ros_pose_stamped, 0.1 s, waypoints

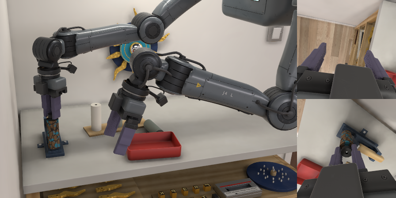R 645 -154 143, 0 0 -100, 67 -74 0, 26. L 516 160 185, 36 0 -93, 0 -100 0, 94. Base. Camera 717 964 609, -31 -88 -35, -95 32 3
right_pose: {position: {x: 0.6451, y: -0.1542, z: 0.1433}, orientation: {x: -0.934, y: -0.357, z: 0.001, w: 0.001}}
right_gripper: {position: 0.0255}
left_pose: {position: {x: 0.5159, y: 0.1598, z: 0.1854}, orientation: {x: 0.984, y: 0.000, z: 0.181, w: 0.000}}
left_gripper: {position: 0.0940}
base: {forward: 0.0000, left: 0.0000, turn_left: 0.000}

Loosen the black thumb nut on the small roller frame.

right_pose: {position: {x: 0.6458, y: -0.1544, z: 0.1429}, orientation: {x: -0.747, y: -0.665, z: 0.001, w: 0.000}}
right_gripper: {position: 0.0100}
left_pose: {position: {x: 0.5160, y: 0.1599, z: 0.1854}, orientation: {x: 0.984, y: 0.000, z: 0.180, w: -0.002}}
base: {forward: -0.0002, left: 0.0000, turn_left: 0.000}
